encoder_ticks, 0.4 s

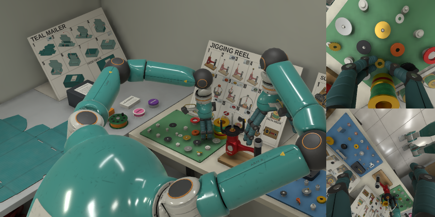R joints 133 67 -69 99 113 -106 -89, 482 -156 254, 1 0 -100, -90 43 0, 126, tips 0 -75 146, 12 74 147, -12 74 147. L joints 113 68 -86 89 -83 79 99, 580 240 17, 0 0 -100, 59 81 0, 16, tips 0 18 145, 12 -15 146, -12 -16 147. Torso joints 356. Base. Camera -536 -1011 1153, 51 69 -52, 77 -63 -8
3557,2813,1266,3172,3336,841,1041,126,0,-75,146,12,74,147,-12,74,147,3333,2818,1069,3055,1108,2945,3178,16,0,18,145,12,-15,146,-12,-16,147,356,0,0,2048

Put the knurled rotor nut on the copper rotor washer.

3558,2813,1267,3172,3336,841,1041,126,0,-75,146,12,74,147,-12,74,147,3338,2822,1071,3056,1113,2953,3176,0,0,7,143,12,-8,144,-12,-11,145,356,0,0,2048
